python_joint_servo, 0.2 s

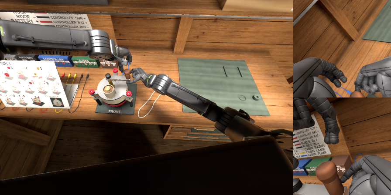R joints 28 28 -53 100 18 -30 94, 541 19 1056, 15 86 -50, 99 -17 0, 28, tips 13 11 105, 13 66 105, 5 37 61, -9 34 54, -18 33 49. L joints 105 27 -119 105 61 -42 64, 539 23 1141, 0 0 -100, -86 51 0, 45, tips 12 -10 104, 20 -68 106, 5 -68 105, -9 -34 56, -18 -33 50. Torso joints 916. Base. Camera 121 -10 1569, 49 -7 -87, -15 -99 0
right.servo_j([0.481, 0.490, -0.919, 1.737, 0.305, -0.524, 1.641])
right.gripper.move(0.028)
right.move_thumb(0.013, 0.011, 0.105)
right.move_index(0.013, 0.066, 0.105)
right.move_middle(0.005, 0.037, 0.061)
right.move_ring(-0.009, 0.034, 0.054)
right.move_little(-0.018, 0.033, 0.049)
left.servo_j([1.831, 0.478, -2.079, 1.825, 1.071, -0.734, 1.111])
left.gripper.move(0.045)
left.move_thumb(0.012, -0.010, 0.104)
left.move_index(0.020, -0.068, 0.106)
left.move_middle(0.005, -0.068, 0.105)
left.move_ring(-0.009, -0.034, 0.056)
left.move_little(-0.018, -0.033, 0.050)
torso.move(0.916)
base.move(0.000, 0.000, 0.000)

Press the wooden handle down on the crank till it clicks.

right.servo_j([0.481, 0.526, -0.913, 1.771, 0.327, -0.531, 1.642])
right.gripper.move(0.027)
right.move_index(0.013, 0.067, 0.105)
right.move_middle(0.005, 0.037, 0.062)
right.move_ring(-0.009, 0.034, 0.055)
left.move_thumb(0.012, -0.011, 0.104)
left.move_index(0.021, -0.068, 0.106)
left.move_middle(0.005, -0.068, 0.106)
left.move_little(-0.018, -0.033, 0.049)
